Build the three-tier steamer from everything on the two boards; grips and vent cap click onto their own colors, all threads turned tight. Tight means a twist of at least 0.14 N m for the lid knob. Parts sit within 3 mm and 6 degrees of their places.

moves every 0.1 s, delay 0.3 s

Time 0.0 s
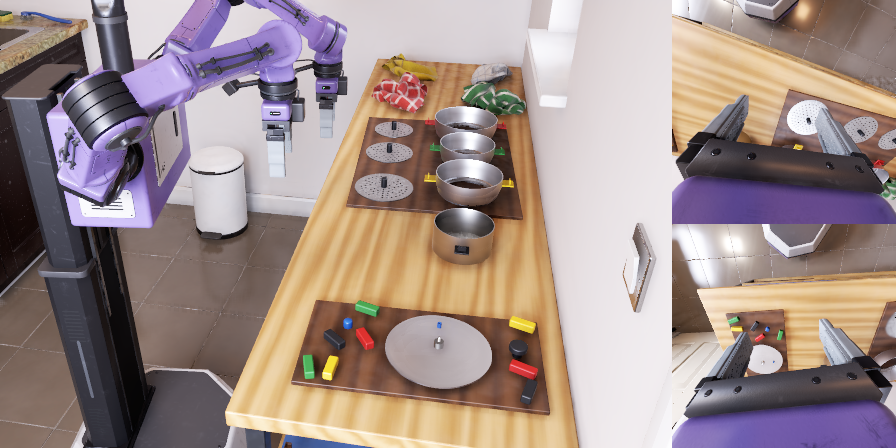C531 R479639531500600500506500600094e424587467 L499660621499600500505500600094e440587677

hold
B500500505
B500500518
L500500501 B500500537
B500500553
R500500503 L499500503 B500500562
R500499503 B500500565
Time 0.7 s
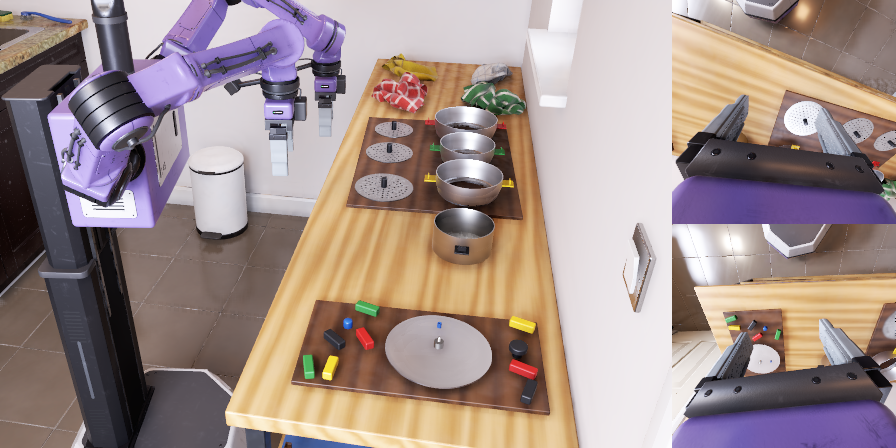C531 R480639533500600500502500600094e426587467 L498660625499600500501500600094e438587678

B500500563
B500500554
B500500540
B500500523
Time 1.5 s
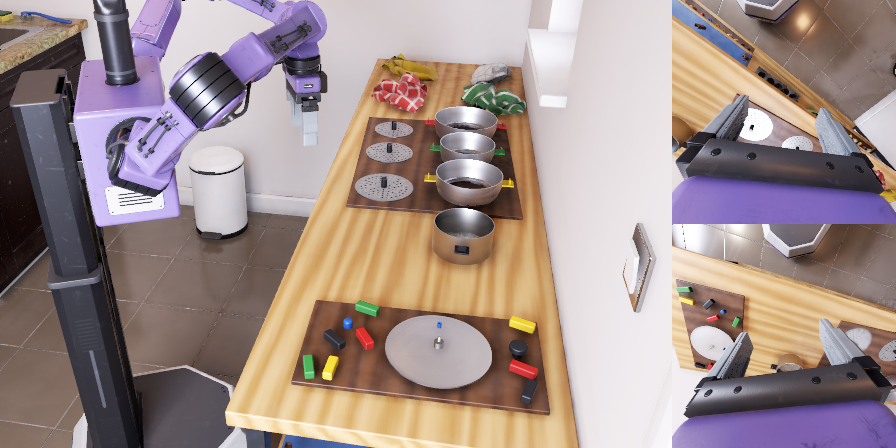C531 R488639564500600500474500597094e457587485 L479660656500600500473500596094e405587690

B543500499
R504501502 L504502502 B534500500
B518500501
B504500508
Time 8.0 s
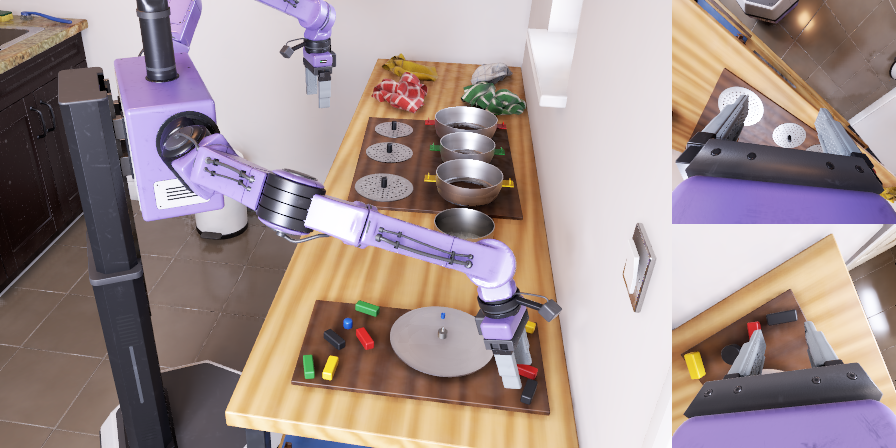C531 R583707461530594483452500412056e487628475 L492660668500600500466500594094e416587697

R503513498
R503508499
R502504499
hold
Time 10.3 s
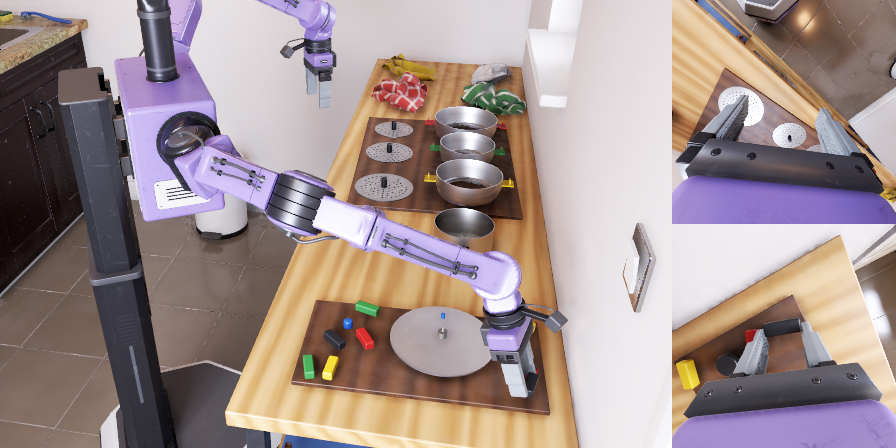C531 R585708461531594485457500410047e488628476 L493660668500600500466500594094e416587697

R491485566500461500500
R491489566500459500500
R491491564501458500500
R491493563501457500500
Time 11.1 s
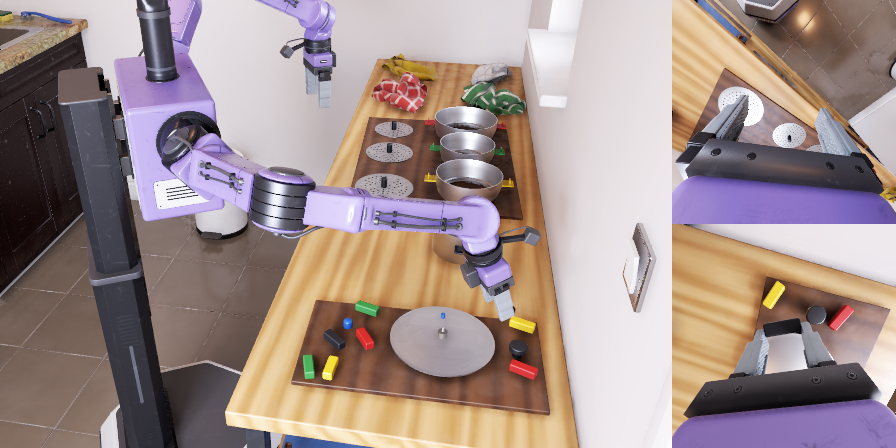C531 R581697499533594511533500405047e484625472 L492660668500600500466500594094e416587697

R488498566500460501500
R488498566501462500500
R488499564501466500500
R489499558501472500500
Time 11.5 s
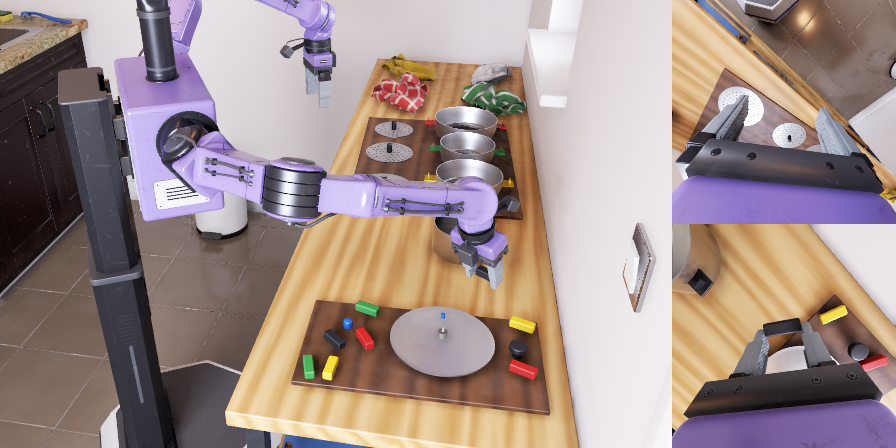C531 R577695521524594525574499433047e489623477 L492660668500600500466500594094e416587697

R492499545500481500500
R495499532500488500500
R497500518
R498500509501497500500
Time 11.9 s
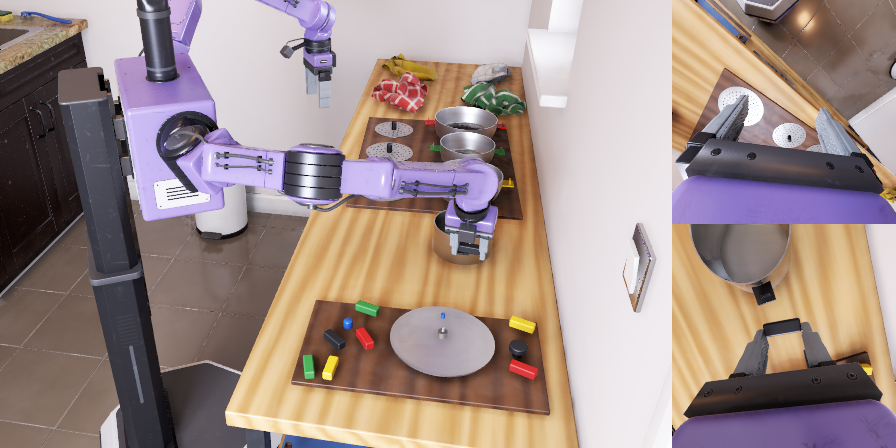C531 R574695543511594533595500469047e496621486 L492660668500600500466500594094e416587697

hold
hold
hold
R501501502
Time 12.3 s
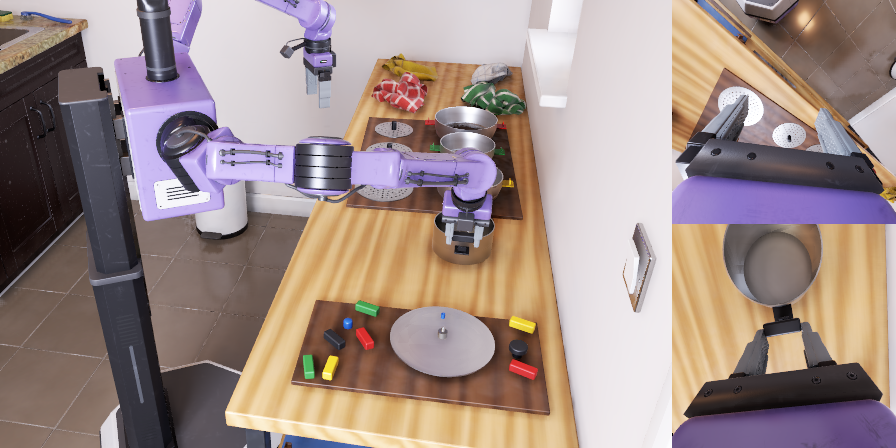C531 R572695551507594534598500480047e499620491 L492660668500600500466500594094e416587697

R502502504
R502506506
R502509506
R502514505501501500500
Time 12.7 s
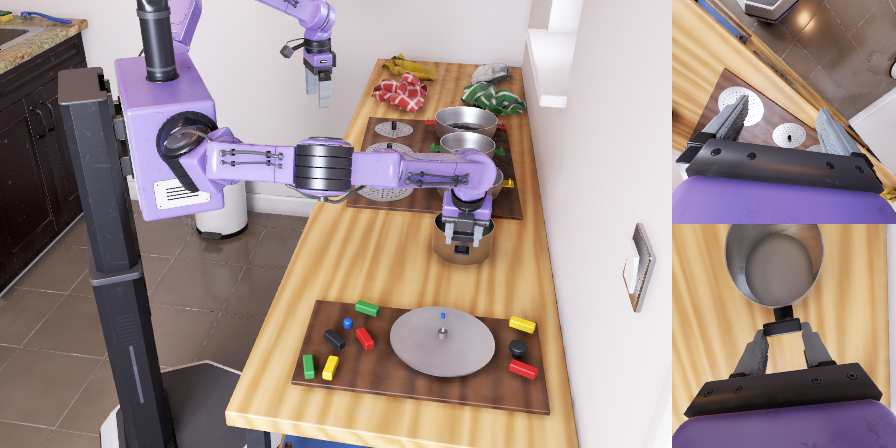C531 R572695552507594534598500480047e499621491 L492660668500600500466500594094e416587697

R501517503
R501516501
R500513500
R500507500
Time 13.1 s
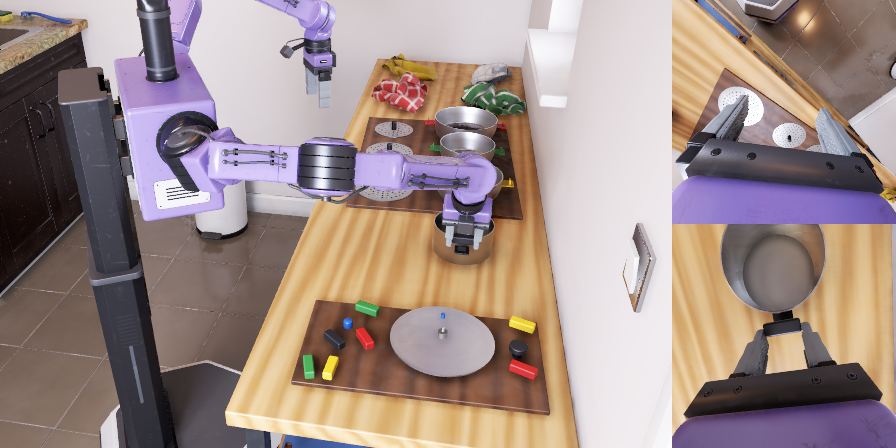C531 R573699554507593535598500480047e501622493 L492660668500600500466500594094e416587697

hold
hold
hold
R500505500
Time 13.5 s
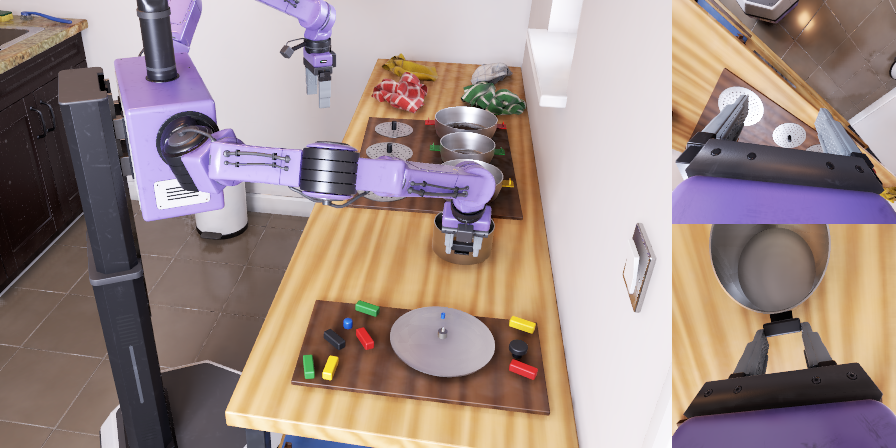C531 R573703554507593535598500479047e501624493 L492660668500600500466500594094e416587697

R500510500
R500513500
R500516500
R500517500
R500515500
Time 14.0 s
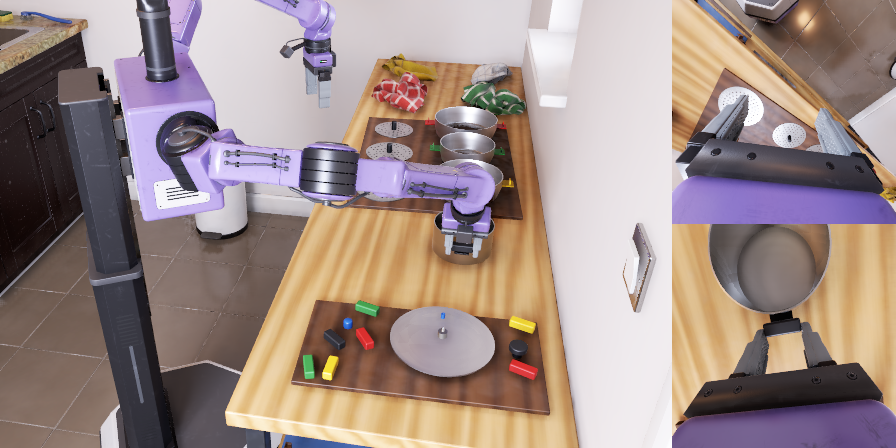C531 R573703554508593536598500479047e501624493 L492660668500600500466500594094e416587697

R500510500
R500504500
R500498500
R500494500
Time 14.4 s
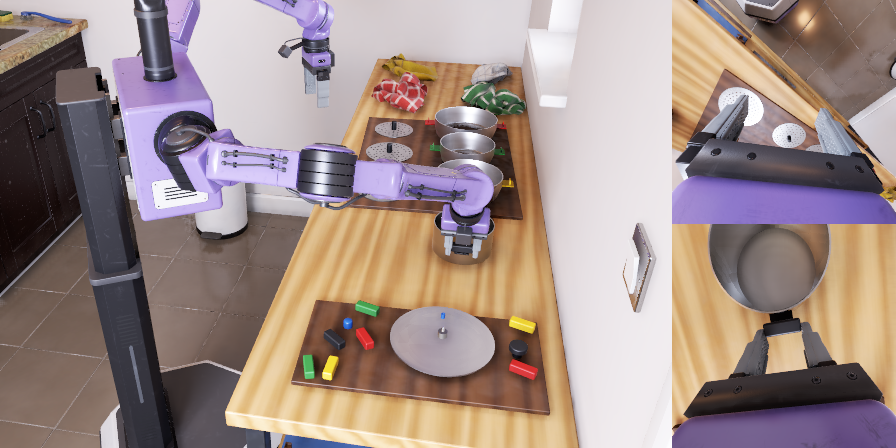C531 R573704554509593537598499479047e501625493 L492660668500600500466500594094e416587697

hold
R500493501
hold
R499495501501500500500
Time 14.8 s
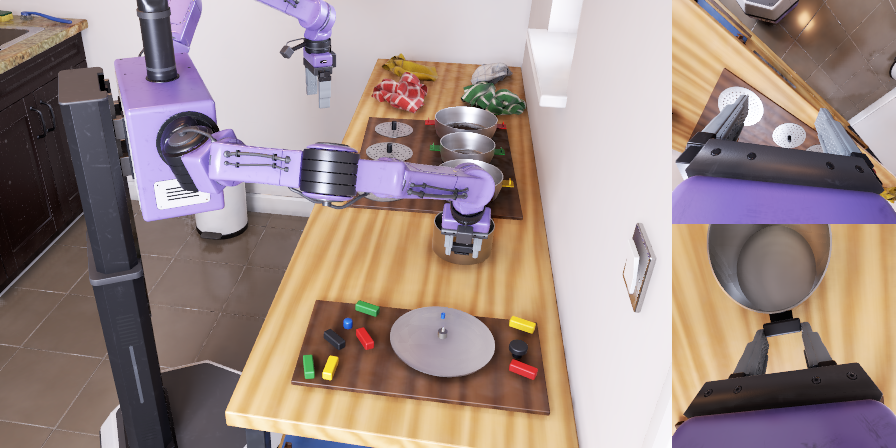C531 R573703554507593535598500479047e501624493 L493660668499600500466500594094e416587697

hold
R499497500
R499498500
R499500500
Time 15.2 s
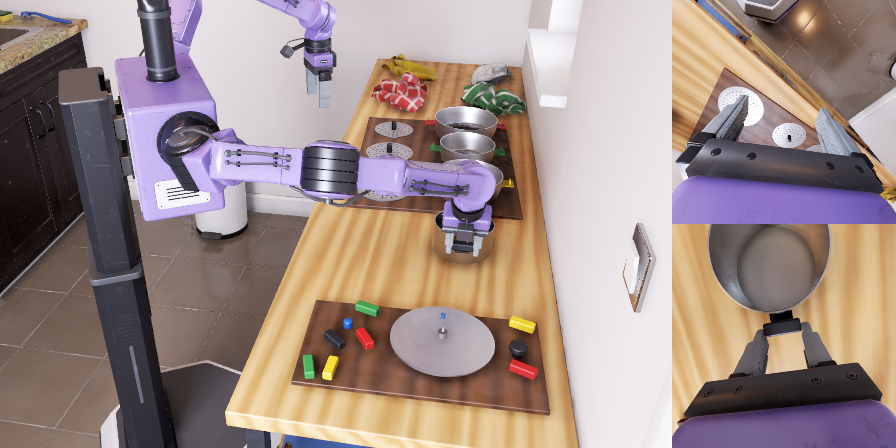C531 R574703554507594534598500480047e502624494 L493660668499600500466500594094e416587697

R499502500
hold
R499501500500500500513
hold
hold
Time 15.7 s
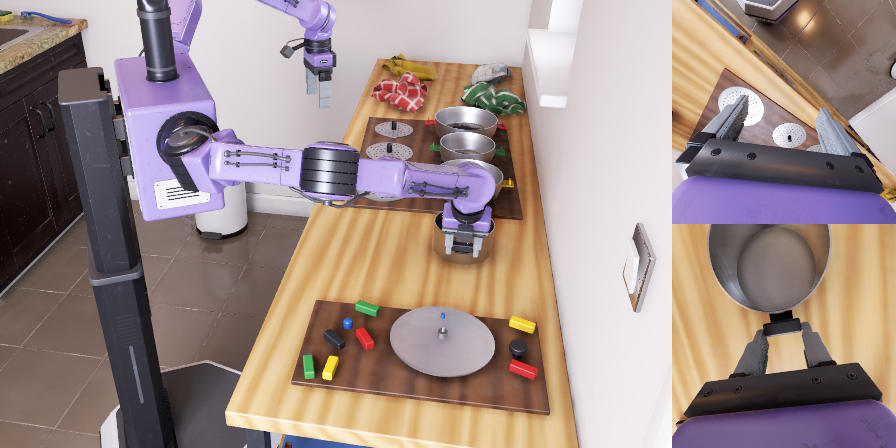C531 R573703554508593535598500480047e501624493 L493660668500600500466500594094e416587697

hold
R500496498
R499489495
R498476490499502500500
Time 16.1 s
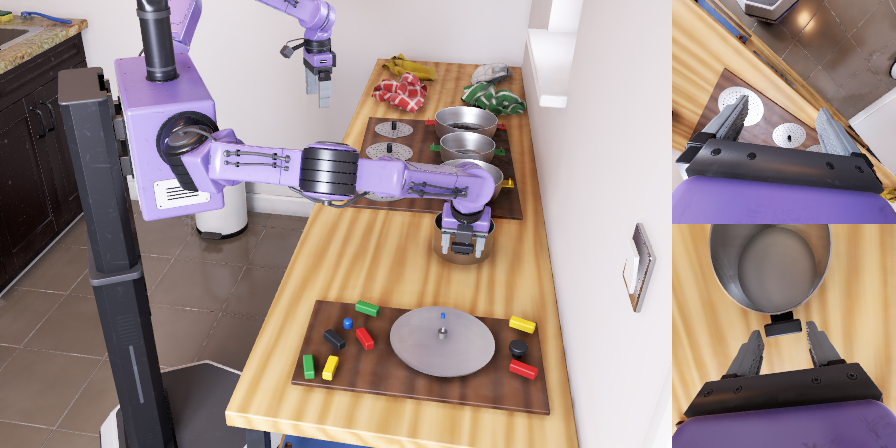C531 R573703554507593535598500480060e501624493 L492660668500600500466500594094e416587697

R496461485498506501500
R494448481496512501500
R491442478494517502500
R489443478492520503500
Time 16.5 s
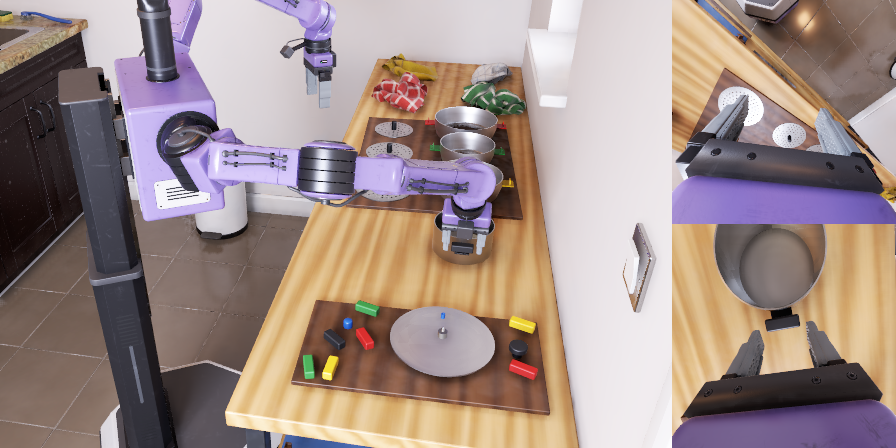C531 R573696551508594534597500477060e499621491 L493660668499600500466500594094e416587697

R488446479491522504500
R487449482491523505500
R486452483492523505500
R484454483492523506500e487474501
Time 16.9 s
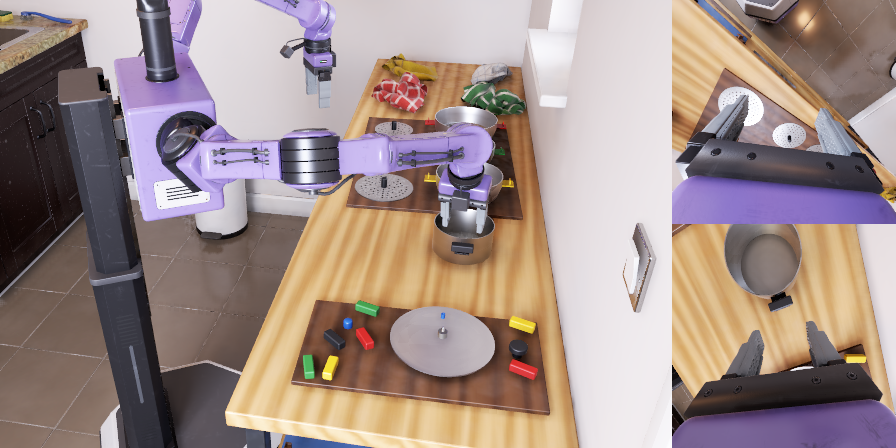C531 R569677544512596525590500457060e493613486 L492660668500600500466500594094e416587697

R483454483492523506500
R482454484493523507500
R481453484493523507500
R478450484494523507500
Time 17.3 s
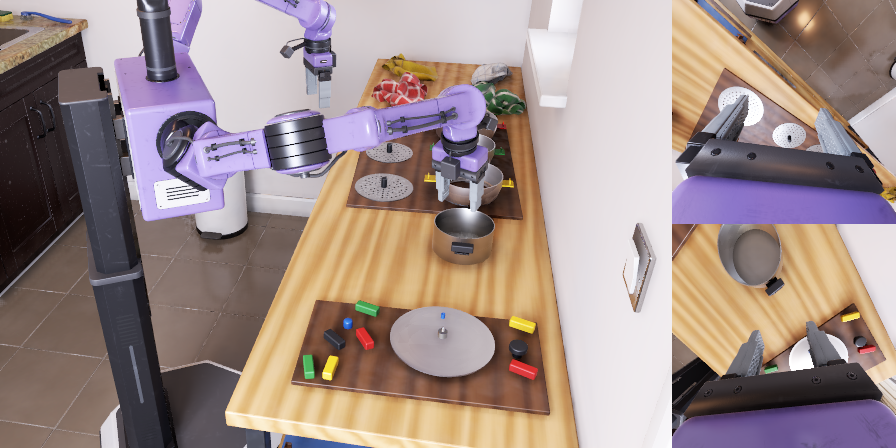C531 R564661538511599513575500434060e488605485 L492660668500600500466500594094e416587697

R474446482494523508500
R472448482495521507500
R473455483496516506500
R479468487497511504500
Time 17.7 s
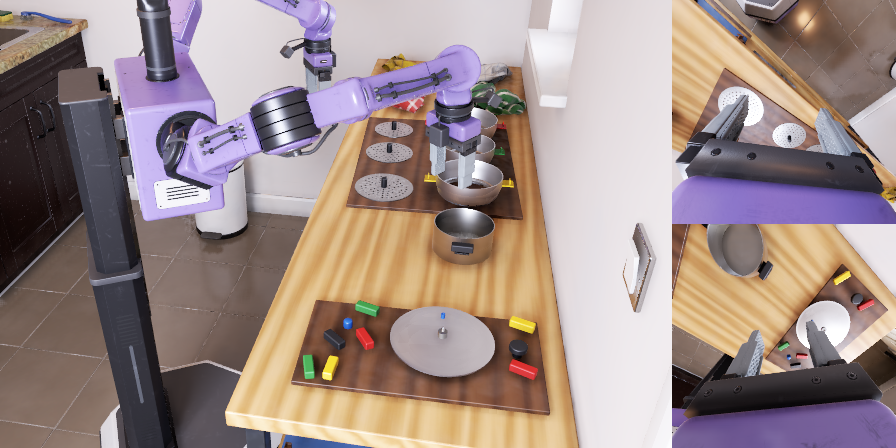C531 R558646533506600505558500418060e485599486 L493660668499600500466500594094e416587697

R487482492
R495493496
hold
R500500499500500501500
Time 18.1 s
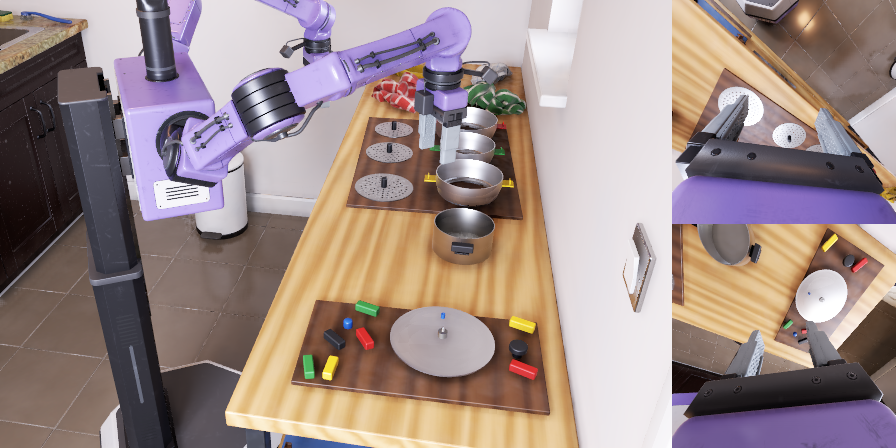C531 R549632528501600500541500409060e478592486 L492660668500600500466500594094e416587697

hold
R499500500
hold
hold
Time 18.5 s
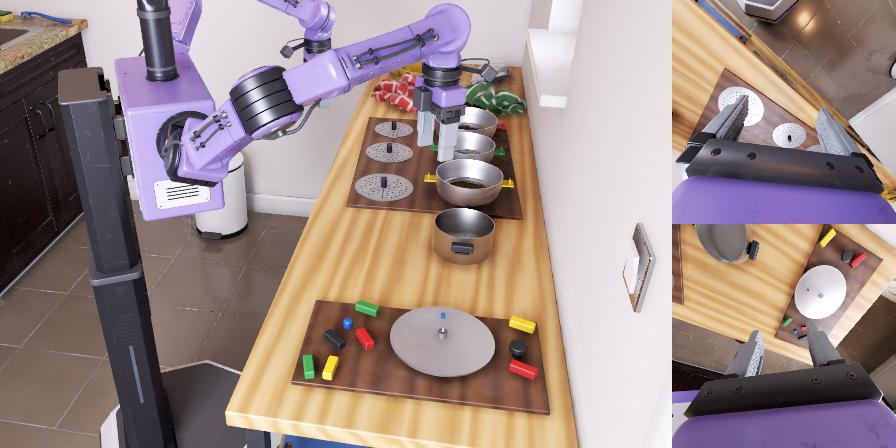C531 R549631527500600500541500409060e478591486 L492660668500600500466500594094e416587697

B500500495
B500500487
B500500476
R500500498 B500500467
B500500458
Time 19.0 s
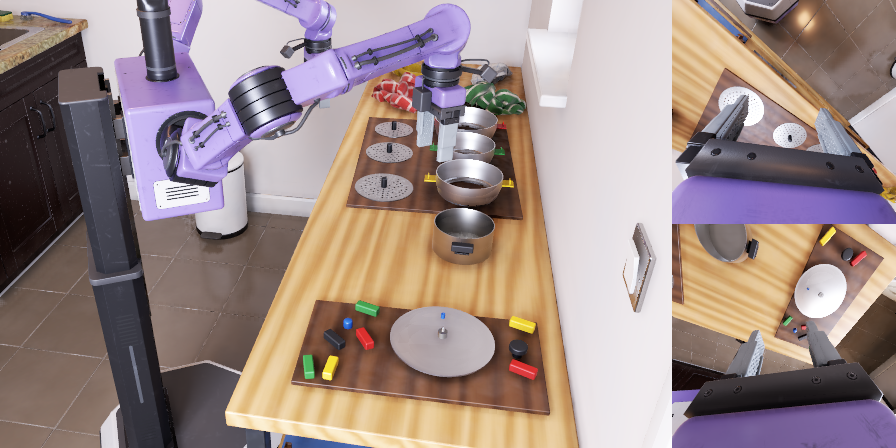C531 R549631526500600500540500408060e477591486 L493660667500600500467500594094e416587697

L501500498 B500500451
R499500499 B500500443
B500500437
R499500499500501500500 B500500431
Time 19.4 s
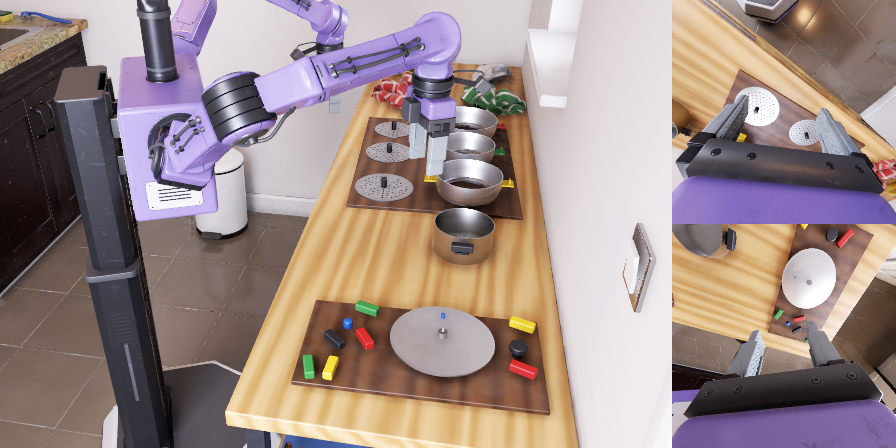C531 R542631511499600500530500405060e468591479 L502660657500600500477500597094e427587695

B500500426
B500500422
R499499499 B500500419
B500500418
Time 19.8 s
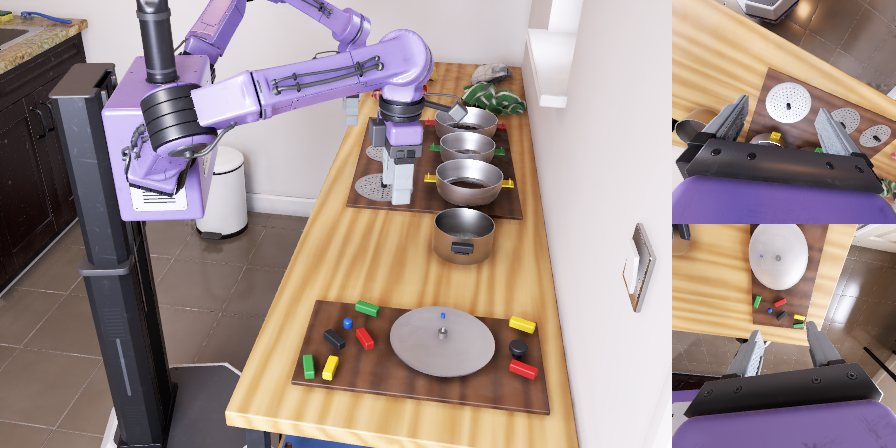C531 R526631485499600500511500401060e448591469 L515660636499600500496500600094e447587688

B500500417
B500500418
B500500419
B500500422
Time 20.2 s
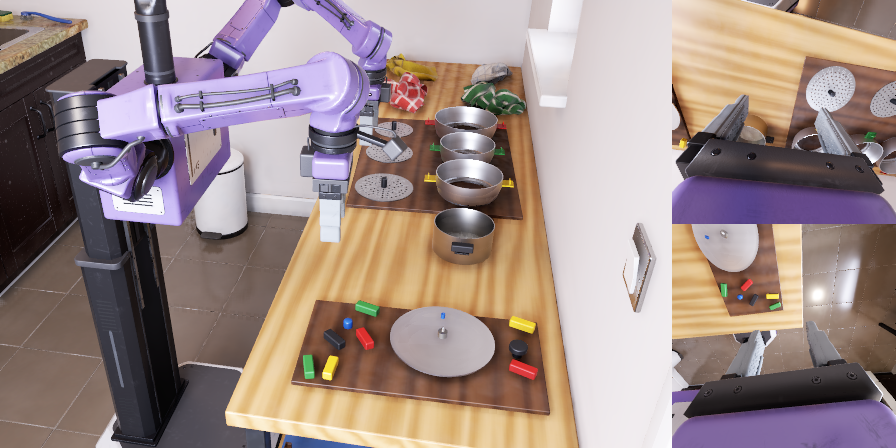C531 R499631458499600500487500401060e420591461 L524660608499600500520500598094e471587674

B500500426
R500500501 B500500431
B500500437
B500500444
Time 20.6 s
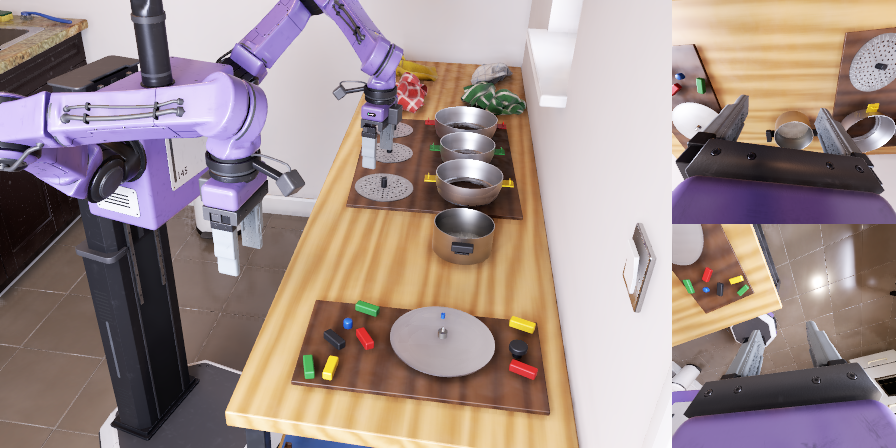C531 R467631439500600500463500407060e391591460 L527660578499600500543500590094e492587655

B500500452
R501500501 B500500460
B500500468
B500500477
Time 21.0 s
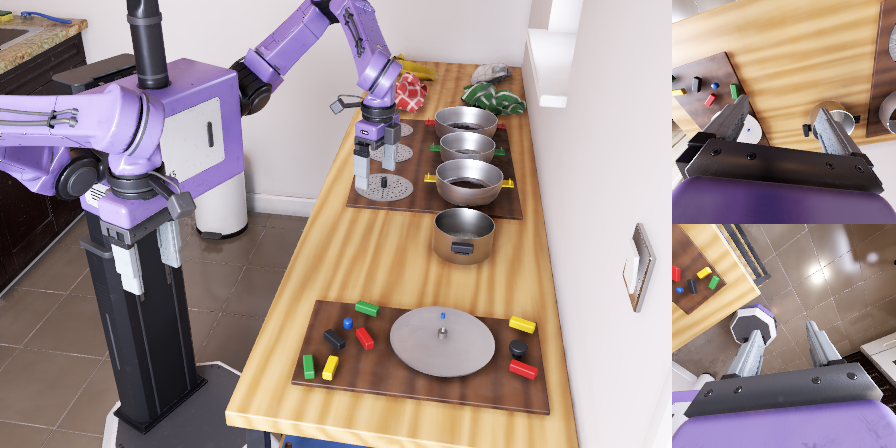C531 R440631429500600500447500415060e368591464 L524660555500600500558500581094e504587637

R502499500 L501500501 B500500487
R502499500500499500500 L501500502
hold
R501500501
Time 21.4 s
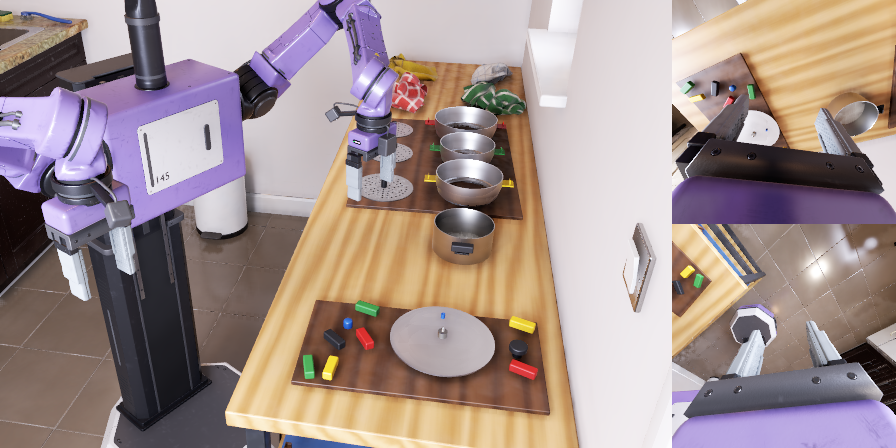C531 R426631427500600500440500420060e356591469 L521660544500600500565500576094e509587625

hold
hold
hold
hold
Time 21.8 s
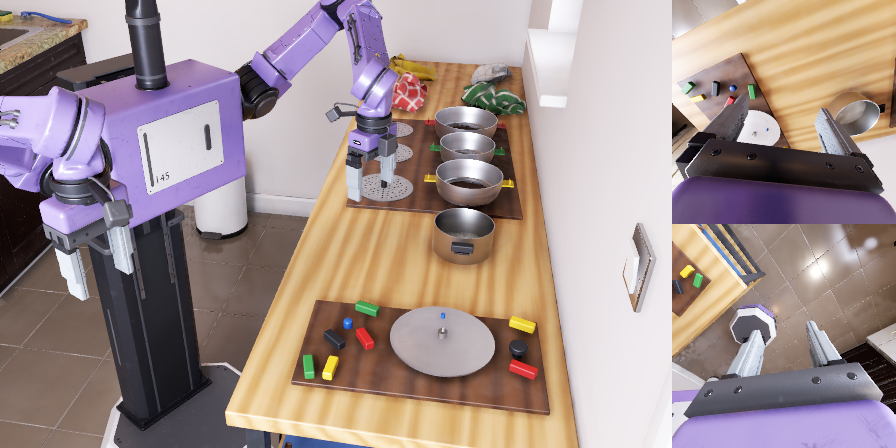C531 R427631427500600500441500420060e356591469 L522660545500600500566500576094e509587626

hold
L498504494500503500466
L495509486500507500500
L491520474500517500500
L488529464500527500500
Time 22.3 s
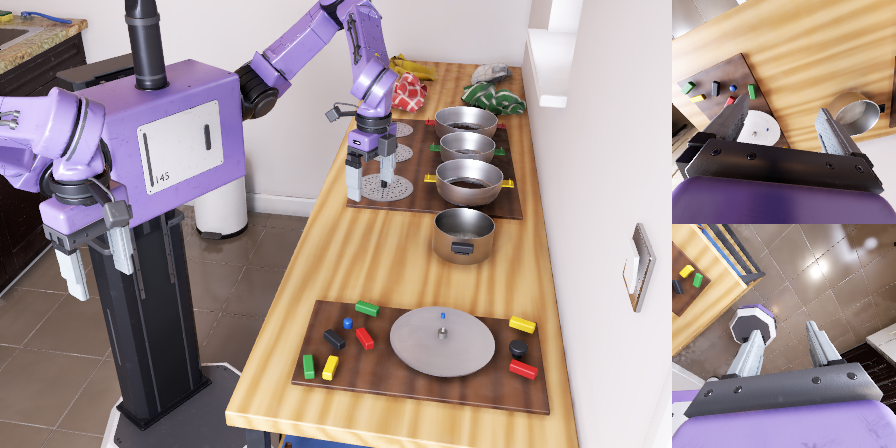C531 R427631427500600500441500420060e356591469 L522660545500600500565500576094e509587626

L486534459500535500500e516519459
L486536459500540500500e516524458
L486534461499542500500e515527461
L487533464499543500500e512527463
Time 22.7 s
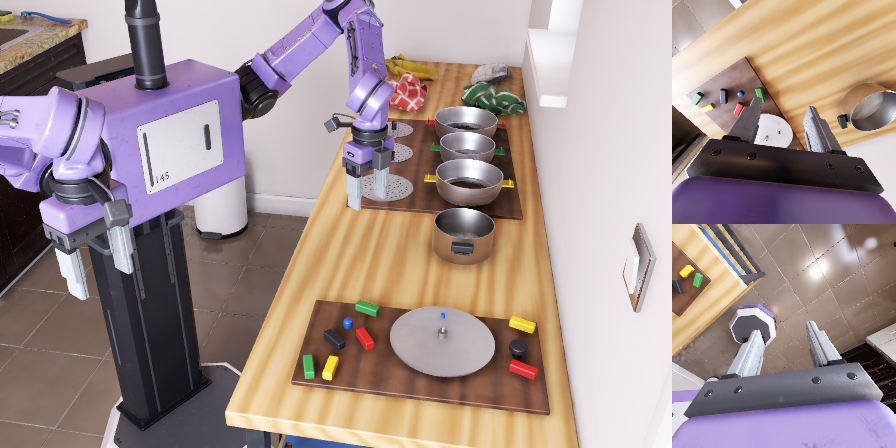C531 R427631427500600500441500420060e356591469 L519667536500600501580500560060e513590614

L487531465499543500500e510528465
L488531466499543500500e507529466
L488531465499543500500e505530466
L488532464499543500500e503533465
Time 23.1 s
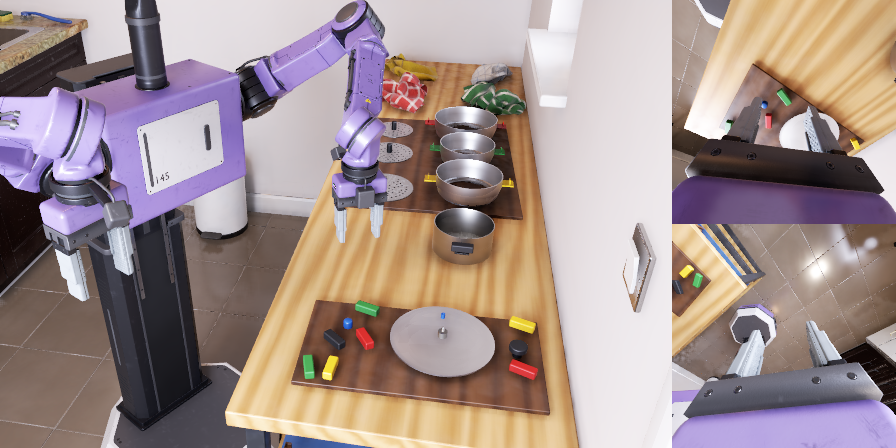C531 R427631427500600500441500420060e356591469 L514679523500600501599500515060e517599601

L487533463499543500500
L487535461499542500500
L486536459499539500500
L486534459499535500500
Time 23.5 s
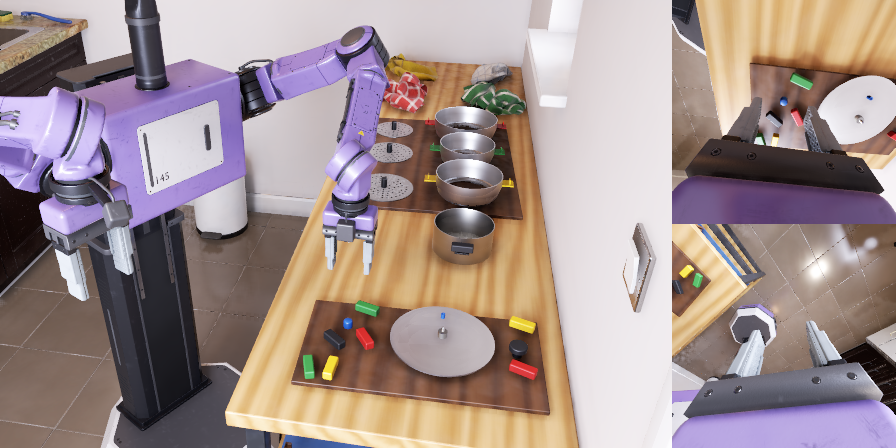C531 R427631427500600500441500420060e356591469 L510688512500600501595501470060e518607591

L488527466499525499500e488530469
L492518476499516499500
L496509487
hold
